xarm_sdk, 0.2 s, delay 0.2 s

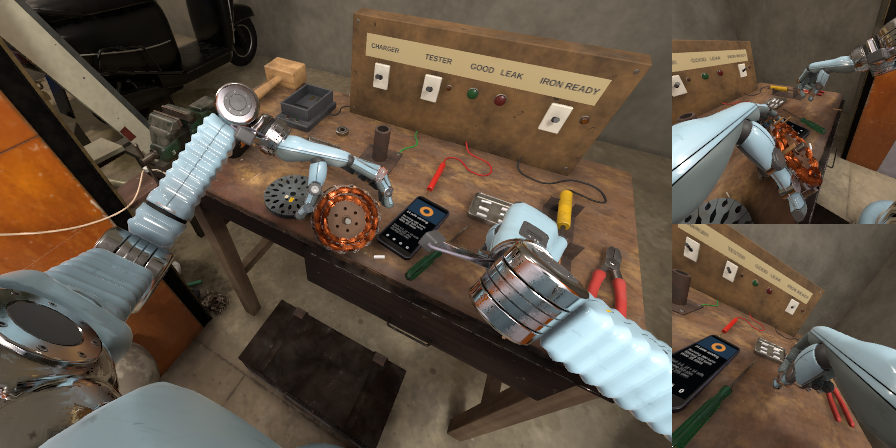R 539 -35 826, 17 14 -98, 97 -21 14, 0, tips 18 75 127, 17 104 127, 7 70 82, -9 63 71, -20 60 62. L 488 212 825, -45 -37 -81, -66 75 3, 108, tips 16 -9 119, 25 -170 118, 7 -170 118, -12 -171 113, -28 -167 91. Camera 156 39 1224, 56 32 -76, 50 -87 0
right.set_servo_cartesian([539.4, -34.7, 825.8, 172.0, -9.8, 78.9])
right.set_gripper_position(0)
right.move_thumb(17.7, 74.7, 126.7)
right.move_index(16.6, 104.0, 127.4)
right.move_middle(7.1, 69.5, 81.7)
right.move_ring(-9.2, 62.9, 71.1)
right.move_little(-20.4, 60.2, 62.4)
left.set_servo_cartesian([487.6, 211.9, 825.3, 177.9, -35.5, -137.2])
left.set_gripper_position(850)
left.move_thumb(16.0, -9.1, 119.1)
left.move_index(25.0, -170.1, 118.3)
left.move_middle(6.6, -169.9, 118.0)
left.move_ring(-11.5, -170.6, 112.9)
left.move_little(-28.4, -166.7, 91.1)

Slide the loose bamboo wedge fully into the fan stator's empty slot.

right.set_servo_cartesian([537.8, -14.7, 838.8, 165.6, -20.4, 69.2])
right.move_thumb(16.2, 74.7, 126.3)
right.move_index(16.7, 103.3, 127.3)
right.move_middle(7.4, 69.4, 81.3)
right.move_ring(-9.4, 63.0, 71.3)
right.move_little(-19.6, 60.3, 62.3)
left.set_servo_cartesian([486.6, 209.5, 822.9, 178.0, -35.5, -137.2])
left.move_thumb(16.1, -9.4, 119.5)
left.move_index(25.0, -154.7, 126.7)
left.move_middle(6.5, -148.2, 127.5)
left.move_ring(-11.4, -149.4, 122.4)
left.move_little(-27.5, -151.2, 106.0)
